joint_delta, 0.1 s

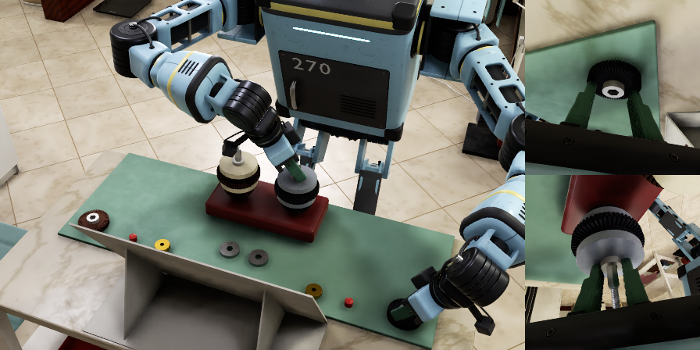R joints 113 23 -92 99 -64 71 -56, 406 16 1010, -31 39 -87, -79 -62 0, 24. L joints 100 38 -88 53 -64 88 -108, 574 292 896, -24 -45 -86, 87 -49 2, 40. Torso joints 449. Camera 1331 299 1819, -71 -28 -65, -36 93 0

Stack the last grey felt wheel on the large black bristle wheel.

R501500500501501501501476 L501501500502500500502500
